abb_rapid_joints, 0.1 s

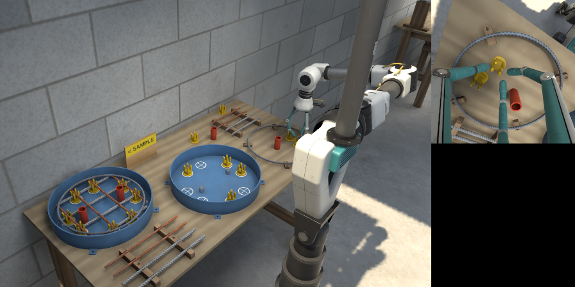R joints 74 98 -86 104 -91 77 98, 353 -522 69, 0 0 -100, 3 100 0, 33, tips 0 -38 200, 13 8 200, -14 8 199. Torso joints 368. Base. Camera -312 902 1073, 51 -64 -57, -76 -65 4
MoveAbsJ [74.2,97.7,-85.6,103.7,-91.1,76.7,98.2], vmax, fine, tool0;
g_MoveTo 33.3;
Set_thumb [0.0,-38.0,199.5];
Set_index [13.4,7.5,199.5];
Set_middle [-13.6,7.8,199.1];
Set_torso [367.8];
Set_base [0.0,0.0,0.0];

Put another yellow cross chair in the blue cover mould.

MoveAbsJ [72.6,97.0,-87.2,103.1,-91.7,73.5,98.3], vmax, fine, tool0;
g_MoveTo 33.1;
Set_index [13.3,7.6,199.6];
Set_middle [-14.3,8.2,198.9];
Set_base [0.1,0.0,0.0];
